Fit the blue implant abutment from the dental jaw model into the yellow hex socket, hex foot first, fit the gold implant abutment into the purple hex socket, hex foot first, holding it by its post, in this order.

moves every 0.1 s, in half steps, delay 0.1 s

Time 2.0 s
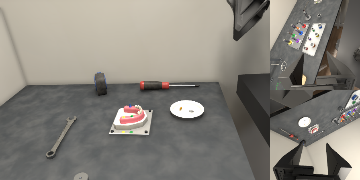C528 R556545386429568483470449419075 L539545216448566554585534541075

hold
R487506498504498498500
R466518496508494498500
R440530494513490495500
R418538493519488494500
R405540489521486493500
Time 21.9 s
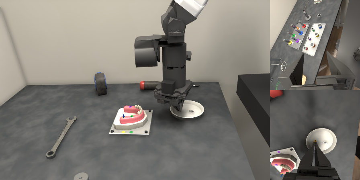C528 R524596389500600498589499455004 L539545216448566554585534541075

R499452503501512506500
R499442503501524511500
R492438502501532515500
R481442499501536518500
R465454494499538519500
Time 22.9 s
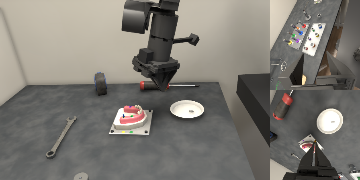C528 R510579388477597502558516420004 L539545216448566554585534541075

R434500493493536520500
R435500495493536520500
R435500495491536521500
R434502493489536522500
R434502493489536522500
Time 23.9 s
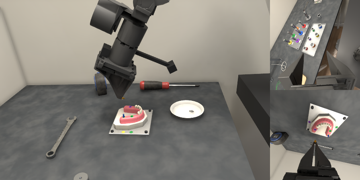C528 R480581384449586508501509400004 L539545216448566554585534541075

R460540494488524516500
R479548495491514509500
R492546498
R498536496
R499522498501500502500
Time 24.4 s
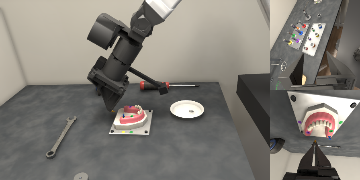C528 R474590383443582509487501401004 L539545216448566554585534541075

hold
hold
hold
R500508500503500510500
R502512499503500519500
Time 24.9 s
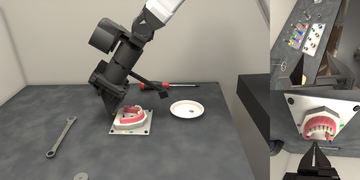C528 R474592383442581509487502401004 L539545216448566554585534541075

R508512498503500519500
R512508498502500512500
R513504499501500506500
R513502499
R515502499
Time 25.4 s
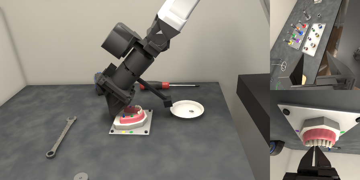C528 R475593383433573510487502401004 L539545216448566554585534541075

R516502500500500491500
R519502501497500479500
R519504501494500464500
R518506499494500455500
R517508498494500451500
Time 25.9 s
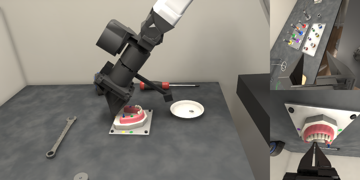C528 R476593383442581509487501401004 L539545216448566554585534541075

R518508499494500451500
R518508499494500451500
R520506498494500464500
hold
hold
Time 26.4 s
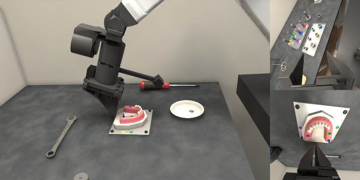C528 R477593383468594505487501401004 L539545216448566554585534541075

hold
R506504499501500493497
R500500500
R493486504
R489470501500500500500
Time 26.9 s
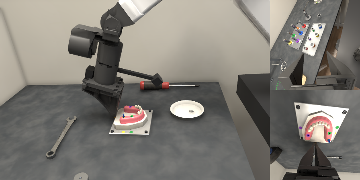C528 R477593383470595506487502401004 L539545216448566554585534541075

R500454500502502512500
R517444502505506525500
R538452511506508536500
R554472518506508540500
R559492516505506534500
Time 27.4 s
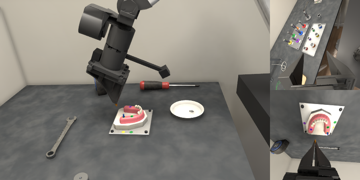C528 R480583384455589509484502401003 L539545216448566554585534541075

R549502514504506528500
R533510509503504519500
R518514504
hold
hold
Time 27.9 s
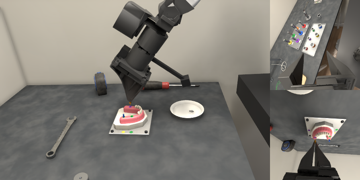C528 R488584386441580513481502402003 L539545216448566554585534541075

R499500503
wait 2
R501504502
R501510502500498500500
hold
R498504501
hold
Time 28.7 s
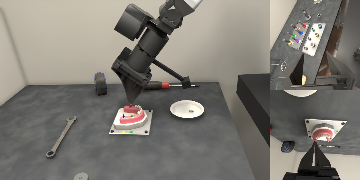C528 R489586387441580512481502402003 L539545216448566554585534541075

hold
hold
R496502500
R495504498501500502500
R495504498
R494502501
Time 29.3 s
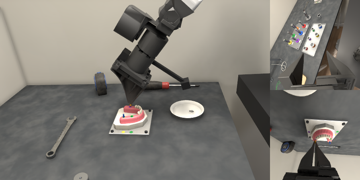C528 R488586387441580513481502402003 L539545216448566554585534541075

hold
R496502502
hold
R500500500
R504500500
R505502502
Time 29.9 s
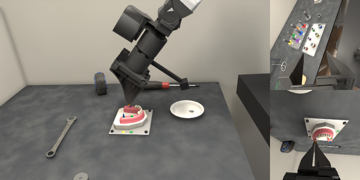C528 R487586387441579513481502402003 L539545216448566554585534541075

hold
R502506499
R500506500
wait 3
R503498501
R504492500
R504492498500502500500
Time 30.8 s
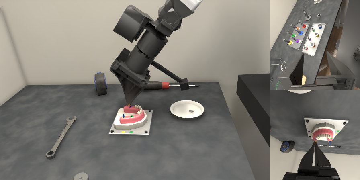C528 R487586387440579513481502402003 L539545216448566554585534541075

R502496499500504500500
hold
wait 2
R502500499
R504500498
hold
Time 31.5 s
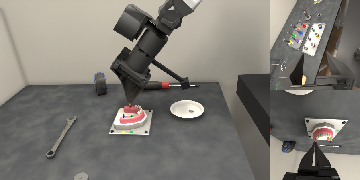C528 R488585386441579514480502402003 L539545216448566554585534541075

hold
hold
R501498502
R502500504
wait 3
R496500502
R494502501
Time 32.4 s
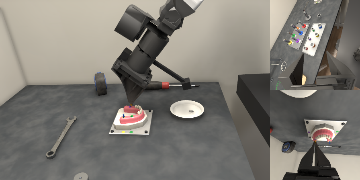C528 R489586387441580514480502402003 L539545216448566554585534541075

R493504499
hold
R496502502
R496502502
R496500500
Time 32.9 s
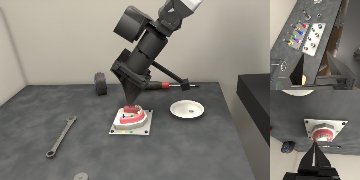C528 R488587387441580514480502402003 L539545216448566554585534541075

R497496499
R500496500501500502500
R503498501
R501502502
R498504501
hold
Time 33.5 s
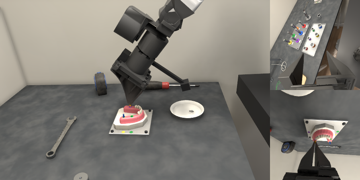C528 R488586386441579514480502402003 L539545216448566554585534541075

hold
hold
R497502504
R498506505
R499506503
R500506500
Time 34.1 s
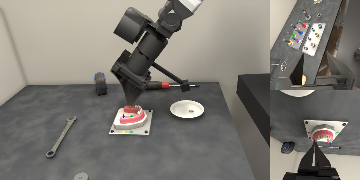C528 R488587387441580514480502402003 L539545216448566554585534541075

R500508500
hold
hold
R498502501500500500510
R498498501
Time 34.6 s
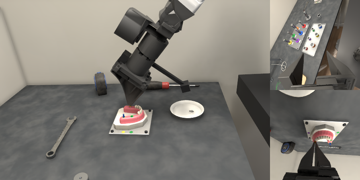C528 R488588387441579514480502402003 L539545216448566554585534541075

R498498501
hold
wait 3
R500484500
R503466501
R512442500
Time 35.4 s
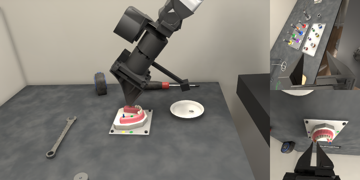C528 R488586387441579514480502402013 L539545216448566554585534541075

R526426497
R544424496
R557430496
R555446497
R544462496
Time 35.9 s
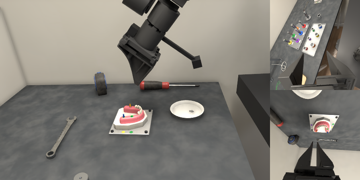C528 R496570386440579514480502402013 L539545216448566554585534541075

R529480498
hold
hold
hold
hold
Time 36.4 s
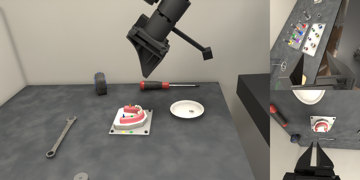C528 R501566386441579514480502402013 L539545216448566554585534541075

hold
hold
hold
hold
hold
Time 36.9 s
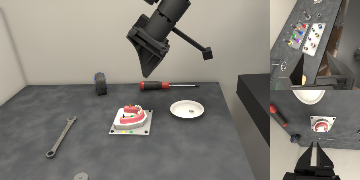C528 R500566386441579514480502402013 L539545216448566554585534541075

done
